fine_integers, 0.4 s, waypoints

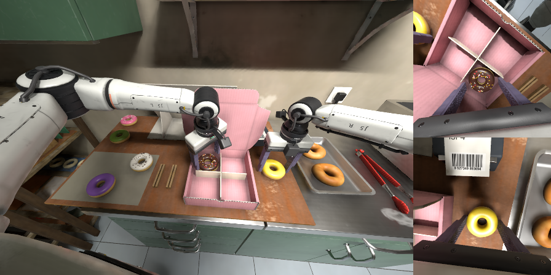R 530 -141 32, 0 0 -100, 20 -98 0, 88. L 480 113 69, 17 3 -99, -82 55 -12, 94. Base. Head 16 42. Camera 151 23 483, 72 20 -67, 27 -96 0
53035,-14111,3185,-31238,-3182,71,8830,48031,11336,6872,-14078,26226,-730,9393,0,0,0,2749,7324

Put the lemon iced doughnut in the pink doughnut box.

51648,-13317,8339,-31271,-1738,-584,8551,44902,16965,11145,-12721,26800,278,9393,2,-6,-3,2731,7326
